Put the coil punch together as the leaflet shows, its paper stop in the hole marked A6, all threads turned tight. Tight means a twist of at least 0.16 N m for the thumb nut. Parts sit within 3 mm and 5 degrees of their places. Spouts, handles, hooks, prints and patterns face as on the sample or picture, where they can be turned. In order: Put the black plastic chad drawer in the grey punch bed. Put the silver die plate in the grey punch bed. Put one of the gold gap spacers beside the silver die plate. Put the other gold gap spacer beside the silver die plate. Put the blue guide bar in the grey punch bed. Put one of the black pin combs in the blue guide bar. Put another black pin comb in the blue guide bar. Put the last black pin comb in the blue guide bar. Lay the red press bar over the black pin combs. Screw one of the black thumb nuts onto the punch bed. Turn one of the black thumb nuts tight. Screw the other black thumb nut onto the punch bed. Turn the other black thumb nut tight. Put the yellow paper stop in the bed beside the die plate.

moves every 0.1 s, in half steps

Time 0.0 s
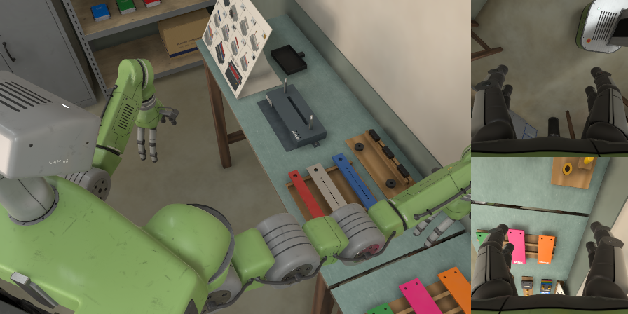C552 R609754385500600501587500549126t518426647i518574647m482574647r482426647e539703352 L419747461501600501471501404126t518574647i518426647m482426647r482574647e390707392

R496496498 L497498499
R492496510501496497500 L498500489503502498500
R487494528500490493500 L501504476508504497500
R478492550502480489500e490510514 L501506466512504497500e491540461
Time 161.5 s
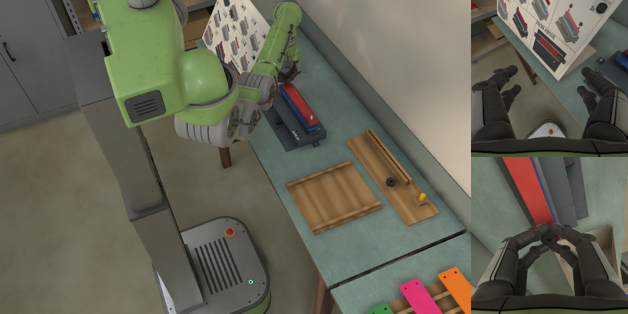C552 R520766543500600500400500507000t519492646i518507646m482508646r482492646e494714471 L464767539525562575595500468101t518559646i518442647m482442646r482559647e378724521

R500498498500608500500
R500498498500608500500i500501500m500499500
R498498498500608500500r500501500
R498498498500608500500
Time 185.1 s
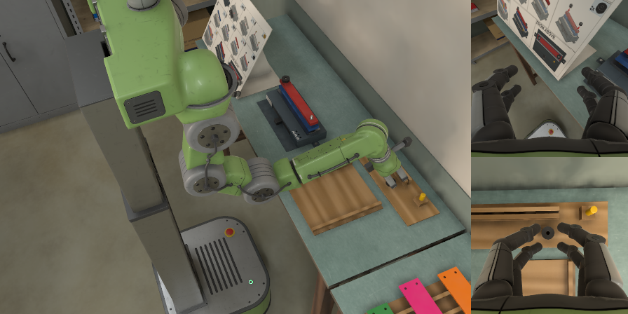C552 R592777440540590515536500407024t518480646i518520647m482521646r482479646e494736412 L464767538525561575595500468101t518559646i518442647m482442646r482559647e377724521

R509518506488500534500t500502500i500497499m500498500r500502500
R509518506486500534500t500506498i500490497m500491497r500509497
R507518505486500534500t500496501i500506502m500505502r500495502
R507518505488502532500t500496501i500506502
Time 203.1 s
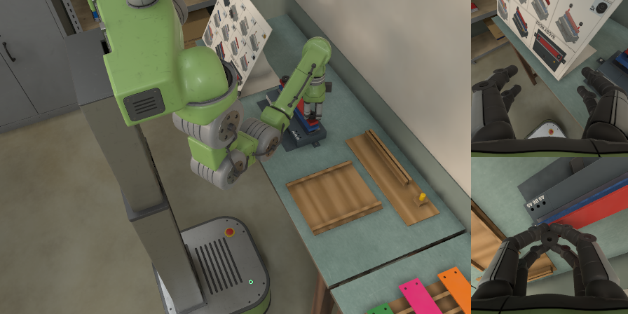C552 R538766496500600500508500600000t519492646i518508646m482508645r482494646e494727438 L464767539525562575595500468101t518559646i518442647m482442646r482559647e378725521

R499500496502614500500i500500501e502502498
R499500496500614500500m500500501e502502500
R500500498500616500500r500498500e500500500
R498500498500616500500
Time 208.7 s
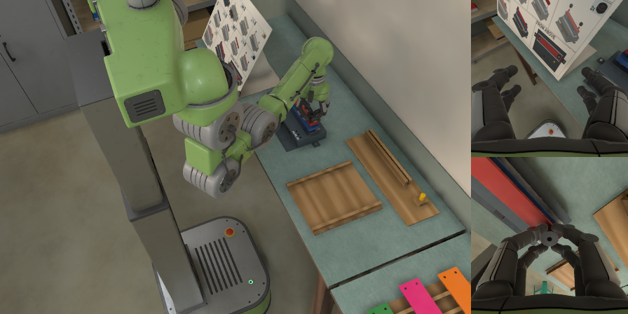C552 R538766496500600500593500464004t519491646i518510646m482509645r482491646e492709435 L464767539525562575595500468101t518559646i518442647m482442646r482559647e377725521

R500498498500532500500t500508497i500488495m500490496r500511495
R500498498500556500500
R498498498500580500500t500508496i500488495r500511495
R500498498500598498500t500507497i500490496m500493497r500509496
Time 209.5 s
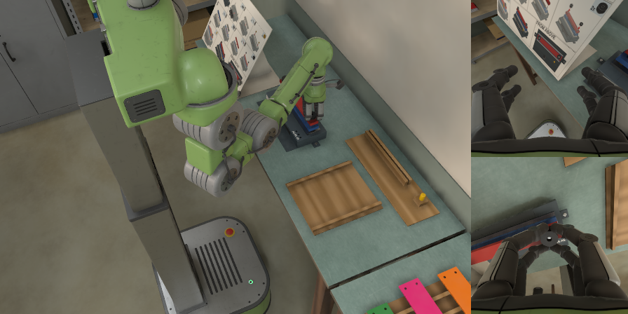C552 R538766496500600500495500400002t519492646i518510646m482508645r482491646e492716436 L464767539525562575595500468101t518559646i518442647m482442646r482559647e377725521

R500498498500614500500
R501498496500616500500t500507497i500489496m500493497r500509496
R501498496500614500500t500505498i500491497m500494498r500507497
R501498496500614500500t500504498i500493497m500496498r500506497
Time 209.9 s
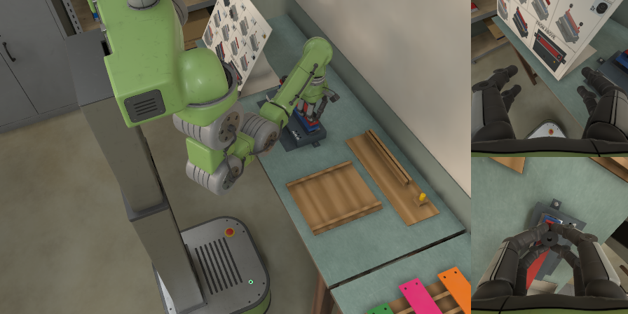C552 R538766496500600500430500428002t519492646i518510646m482508645r482491646e493720436 L464767539525562575595500468101t518559646i518442647m482442646r482559647e377725521

R499498496500614500500i500494497m500497499r500505498
R499498496500614500500t499503499i500495498m500498499r500503499
R499498496500614500500
R499498496500614500500i500494498m500497499r500504498
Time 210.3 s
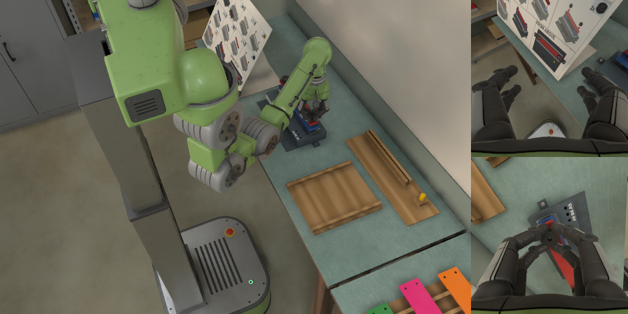C552 R538766496500600500401500512004t518491647i518510646m482510646r482491646e493724437 L464767539525562575595500468101t518559646i518442647m482442646r482559647e378725521

R498500498500614500500t500504498
R498500498500614500500i500495498e502506502
R499498496500614500500t500503498m500497499r500503499
R498498498500614500500m500496499e502502500
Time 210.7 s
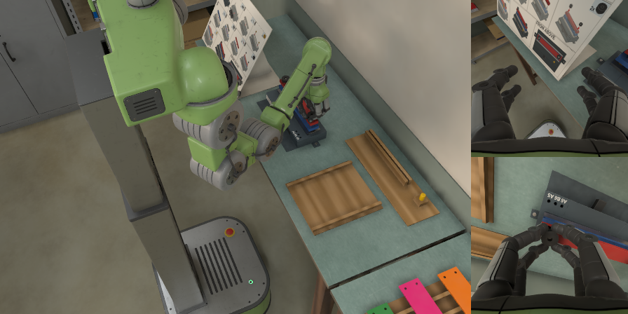C552 R538766496500600500440500580004t519491646i518511646m482510646r482491646e494726438 L464767539525562575595500468101t518559646i518442647m482442646r482559647e378725521

R498500498500614500500t500504498i500493497m500494498r500505498e502502500
R499498496500616500500t500506498i500491496m500493497r500507497e500498500
R499498496502614500500t500507498i500490496m500492497r500509497e500500500
R498498498502614500500e502500498
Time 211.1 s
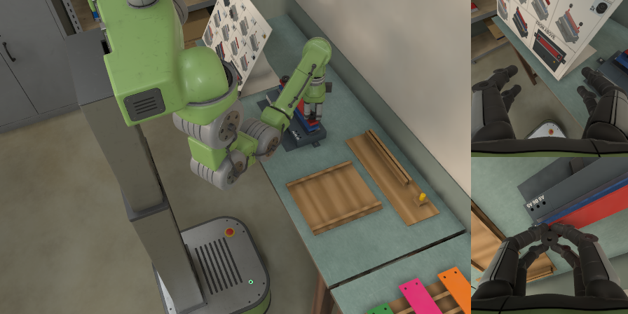C552 R538766496500600500518500598003t519492646i518510646m482509646r482491646e494727438 L464767539525562575595500468101t518559646i518442647m482442646r482559647e378725521

R498498498500614500500m500493497r500507497e500500502
R498498498500614500500t499504498i500493497m500495498r500505498e500500500
R498498498500614500500t499503499i500495498m500497499r500503499e500500500
R498498498500614500500t499502499i500496499m500499499r500502499
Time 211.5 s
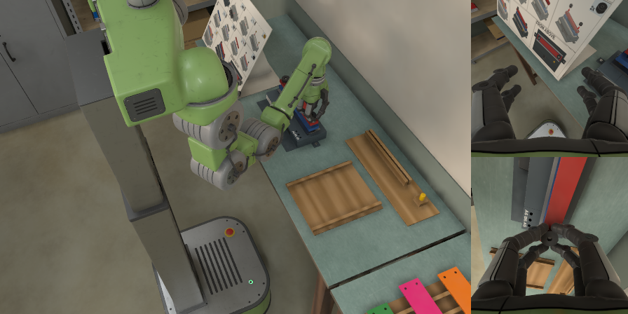C552 R538766496500600500584500554004t519491647i518511646m482509646r482491646e494727438 L464767539525562575595500468101t518559646i518442647m482442646r482559647e377725521

R500498498500612500500t500501499i500497499r500501499
R500500498502592500500m501500500r501500500
R500498498502568498500i500497499
R499498496500538500500t499504499i500495498m500497499r500504499
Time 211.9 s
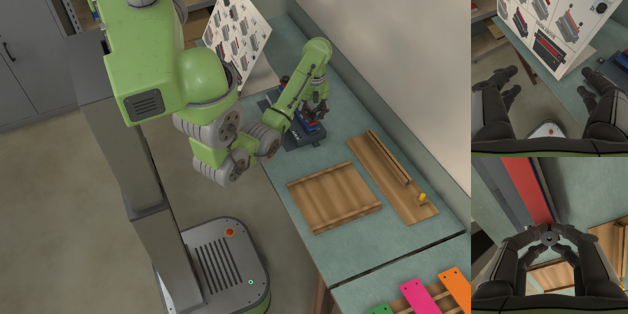C552 R538766496500600500600500497005t519490647i518511646m482510646r482490647e494730438 L464767539525562575595500468101t518559646i518442647m482442646r482559647e377725521

Rt499505498m501496498r501505498
Ri501494497
Ri501495498r501503499
Rt500502499i500496499m500498499r500502499
R500498498500494498500t500501500i500499500m500499500r500501500
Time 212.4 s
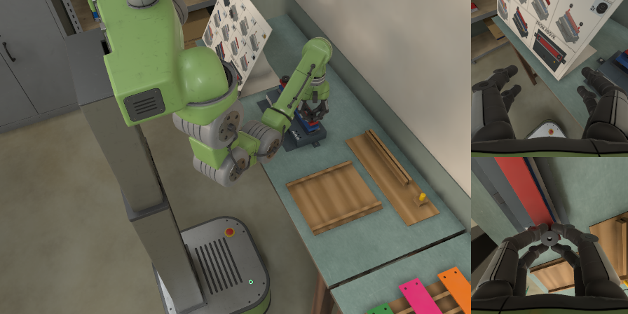C552 R538766496500600500600500495004t518491646i518511646m482509646r482491646e494730439 L464767539525562575595500468101t518559646i518442647m482442646r482559647e378725521

R500498498500484498500t500499500i500501500m500501500r500499500
R498498498500464500500t500499500m500502500r500499500
R498500498500442500500t500498500i500502500m500503500r500498500e497484495 Le500502500
R498500498500418500500t500497500i500502500m500503500r500498500
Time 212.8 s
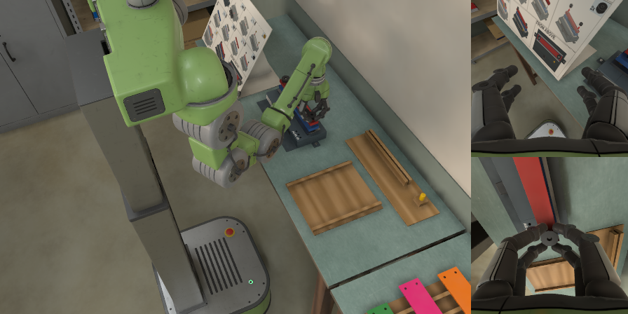C552 R538766496500600500598500519008t519489647i518513647m482511646r482488647e494728438 L464767539525562575595500468101t518559646i518442647m482442646r482559647e377725521

R499500496500400500500t500493500i500505500m500505501r500495500
R499498496500392500500t500493500i500504500m500506501
R500498498500390500500i500502500m500506501
R500498498500388500500t500499500m500502500
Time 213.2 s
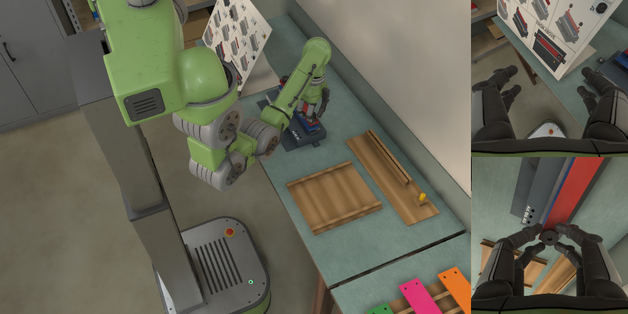C552 R538766496500600500559500581019t519482647i518517647m482517646r482484647e493725437 L464767539525562575595500468101t518559646i518442647m482442646r482559647e377725521

R498500498500388500500t500501500
R498498498500390500500m500499500
R498500498500390500500
R500498498500390500500e499476496 Le500502500
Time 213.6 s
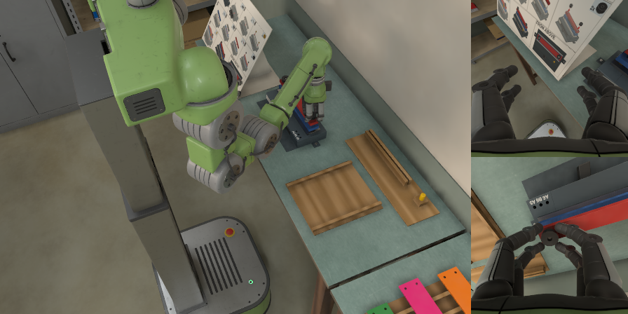C552 R538766496500600500483500599018t519483647i518517647m482517646r482483647e493722437 L464767539525562575595500468101t518559646i518442647m482442646r482559647e377725521

R501498496500390500500
R498498498500388500500
R498500498500390500500
R498500498500390500500
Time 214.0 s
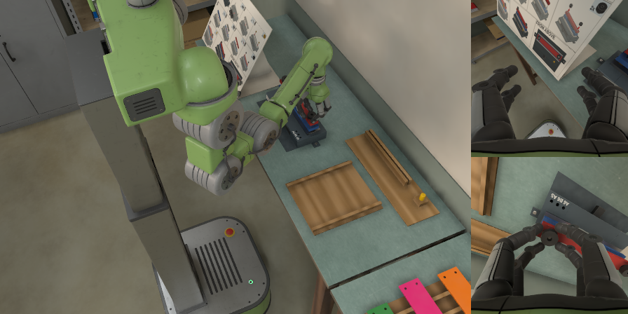C552 R538766496500600500418500557018t519483647i518517647m482517647r482483647e492718436 L464767539525562575595500468101t518559646i518442647m482442646r482559647e377725521

R500498498500388500500
R500498498500388500500
R498498498500390500500e498476498 Le500502500
R499498496500390500500 Le499492496
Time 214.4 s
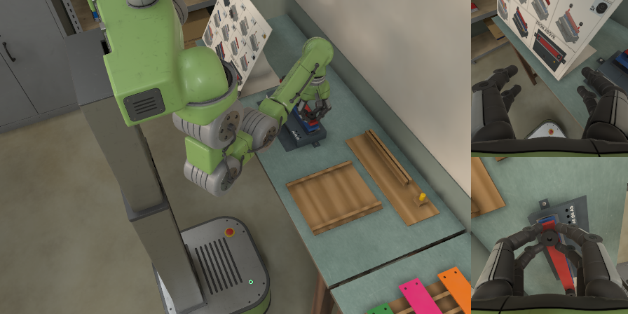C552 R538766496500600500402500482018t519483647i518517647m482517647r482483647e492714436 L464767539525562575595500468101t518559646i518442647m482442646r482559647e377725521

R498498498500390500500
R500500498500390500500
R498500498502388500500e498496498
R500498498502388500500e498504498
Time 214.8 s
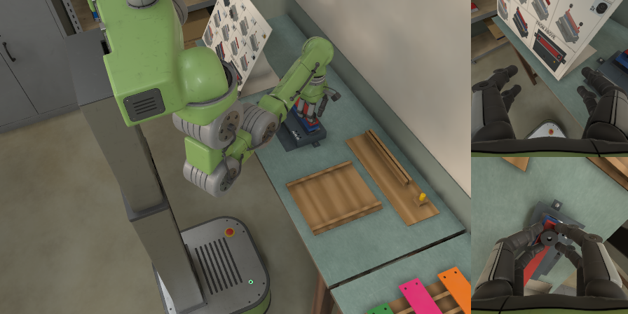C552 R538766496500600500444500417018t519483647i518517647m482517647r482483647e492710435 L464767539525562575595500468101t518559646i518442647m482442646r482559647e377725521

R498498498500390500500 Le499494496
R500498498500390498500e500502500 Le500494498
R498498498500388500500
R499500496500388500500e500504500 Le500496502
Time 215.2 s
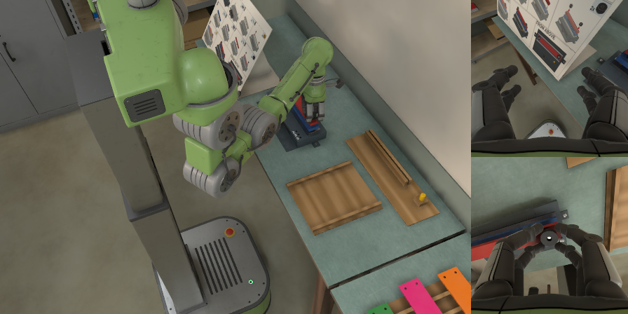C552 R538766496500600499520499402018t519483647i518517647m482517647r482483647e492710435 L464767539525562575595500468101t518559646i518442647m482442646r482559647e377725521

R500498498502388500500
R500500498500390500500e500506500 Le500496500
R500498498500394500500
R498498498500410500500
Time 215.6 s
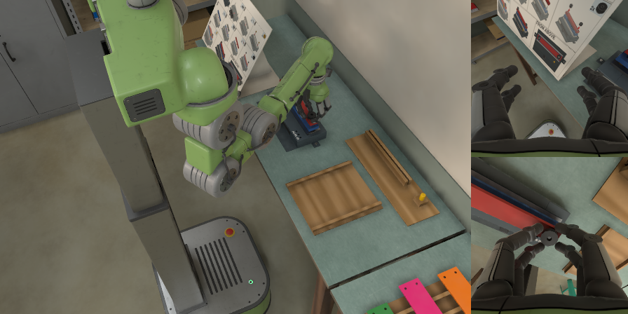C552 R538766496500600500583500445018t519483647i518517647m482517647r482483647e492711435 L464767539525561575595500468101t518559646i518442647m482442646r482559647e378724521

R499500496500432500500
R498498498500462500500
hold
hold
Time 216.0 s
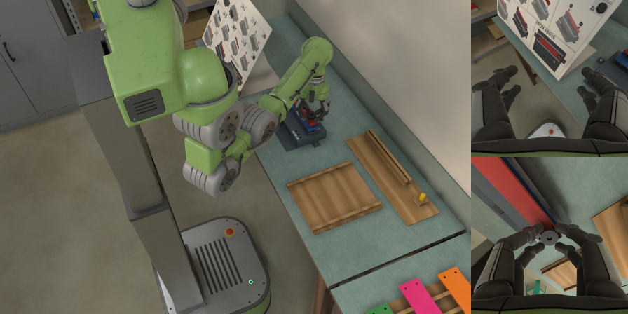C552 R538766496500600499597500474018t519483647i518517647m482517647r482483647e492709435 L464767539525562575595500468101t518559646i518442647m482442646r482559647e378724521

hold
R500500498502504500500t500503500i500497500m500497500r500504500
R500500498502508500500t500505500i500494500m500495500r500506500
R499498496500508500500t500505500m500495500
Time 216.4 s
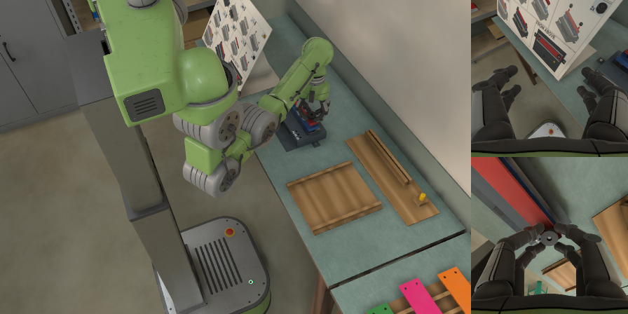C552 R538766496500600500596500472015t519485647i518515647m482516647r482485647e492709435 L464767539525562575595500468101t518559646i518442647m482442646r482559647e378724521

R499498496500508500500t500505500i500495500m500495500r500504500
R500500498500508500500t500506498i500492497m500492497r500509497
R500500498500510500500t500510495i500485493m500486493r500515493
R498498498500518500500t500508496i500489494m500489495r500511494
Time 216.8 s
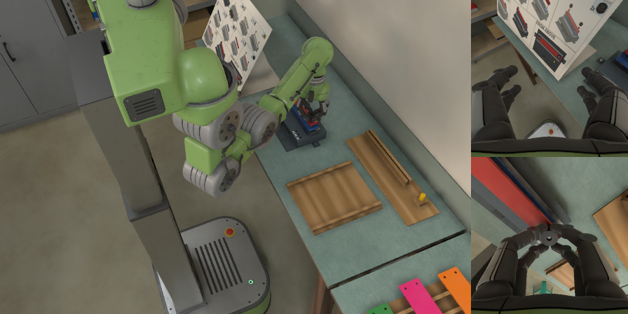C552 R538766496500600500594500466001t519491646i518508646m482508645r482492646e492710435 L464767539525562575595500468101t518559646i518442647m482442646r482559647e378724521

R498498498500532500500t499507497i500489495m500490496r500511495
R498496498500556500500i500491496m500492497
R498496498500580500500
R498498498500598498500r500509496
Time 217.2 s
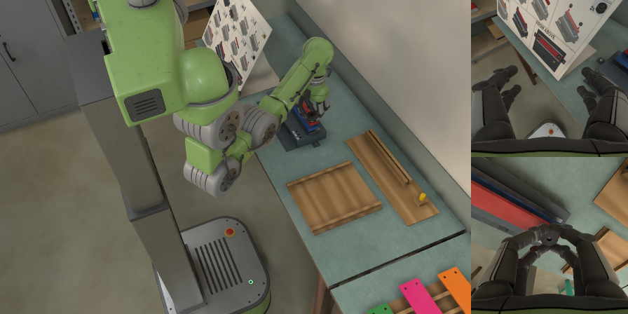C552 R538766496500600500575500433000t519493645i518507645m482507645r482494645e492712435 L464767539525562575595500468101t518559646i518442647m482442646r482559647e378724521

R498496498500608498500t500505498
R500498498500612500500i500491496
R500498498500614500500
R500496498500616500500
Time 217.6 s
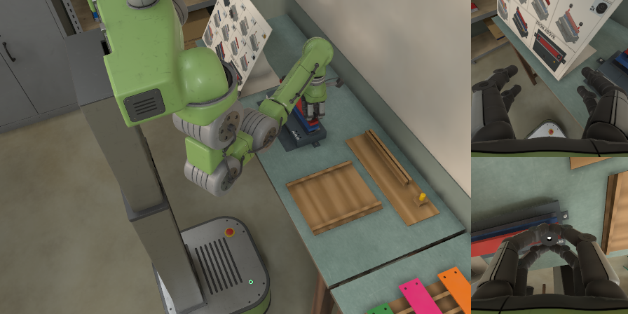C552 R538766496500600499505500400000t519493645i518506645m482507645r482493645e492716436 L464767539525562575595500468101t518559646i518442647m482442646r482559647e378724521

R500498498500616500500
R500498498500614500500
R500498498500614498500i500492497m500493498r500508497
R500498498500614498500t500504499i500493497
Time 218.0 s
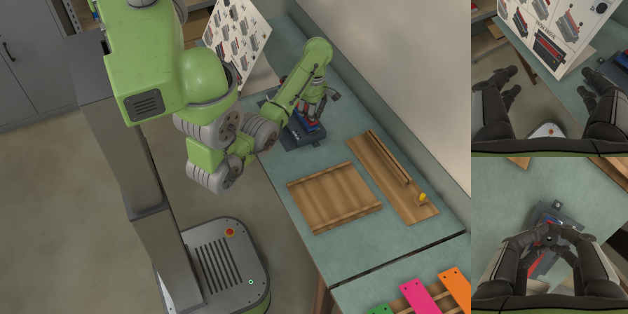C552 R538767496500600500430500428000t519493645i518507645m482507645r482494645e493720436 L464767539525562575595500468101t518559646i518442647m482442646r482559647e378724521

R501498496500614500500m500494498r500507497
R501498496500614500500
R501498496500614500500t499502499i500496498m500496498r500504498
R501498496500614500500i500497499m500497499r500502499
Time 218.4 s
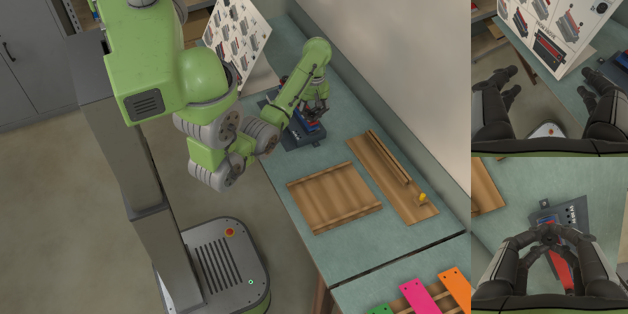C552 R538766496500600500400500491000t519493646i518507645m482507645r482494646e493724437 L464767539525562575595500468101t518559646i518442647m482442646r482559647e378724521

R501498496500614500500t499500500i500498500m500498500r500501500
R499498496500614500500i500499500m500499500e502508502
R498498498500614500500m500499500r500500499
R498500498500614500500t500499500i500499500m500499500r500499500e500498500 Le500500500
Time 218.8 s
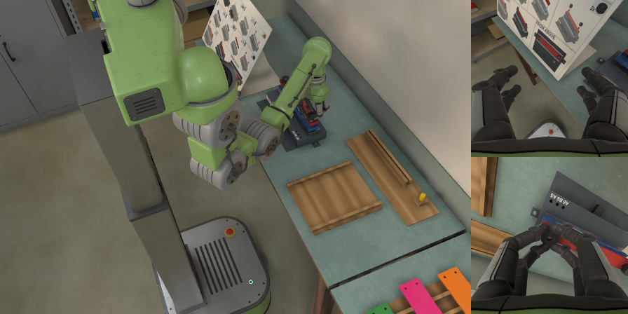C552 R538766496500600500433500574000t519492646i518508646m482508646r482493646e494727438 L464767539525562575595500468101t518559646i518442647m482442646r482559647e378724521

R499500496500614500500
R501500496500614500500i500501500e502502500
R500500498500616500500m500500501e502500500
R499500496500614500500e500498498
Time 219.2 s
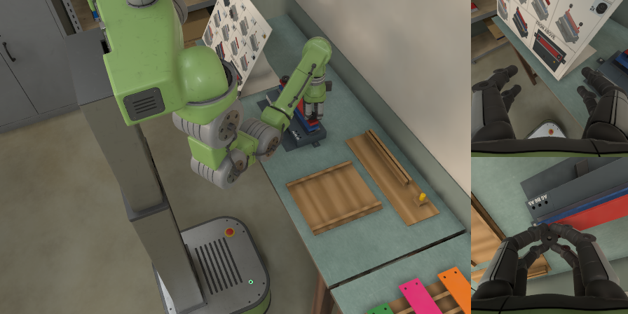C552 R538766496500600500498500600001t519491646i518508646m482508646r482492646e494727438 L464767539525562575595500468101t518559646i518442647m482442646r482559647e378724521

R499500496502614500500e500500498
R499500496502614500500r500499500e502502498
R500500498500614500500m500500499
R500500498500614500500
